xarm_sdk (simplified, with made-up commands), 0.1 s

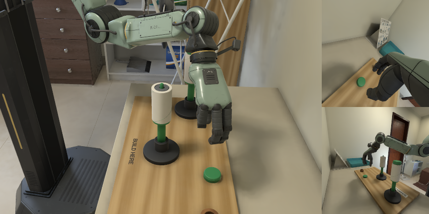R 661 -364 969, -2 0 -100, 33 -95 -1, 59, tips 19 17 148, 31 95 150, 8 95 150, -13 49 80. Camera 638 -983 1448, -14 81 -57, 98 18 0
arm.set_servo_cartesian([661.0, -364.2, 968.7, -179.7, 0.8, 19.1])
arm.set_gripper_position(433)
arm.move_thumb(19.4, 17.3, 148.2)
arm.move_index(31.1, 95.1, 150.2)
arm.move_middle(8.0, 95.3, 150.2)
arm.move_ring(-13.4, 48.6, 79.6)

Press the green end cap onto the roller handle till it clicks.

arm.set_servo_cartesian([671.1, -379.9, 923.5, -180.2, 0.4, 14.6])
arm.set_gripper_position(432)
arm.move_index(31.2, 94.9, 150.2)
arm.move_middle(8.1, 95.2, 150.2)
arm.move_ring(-13.4, 48.5, 79.7)
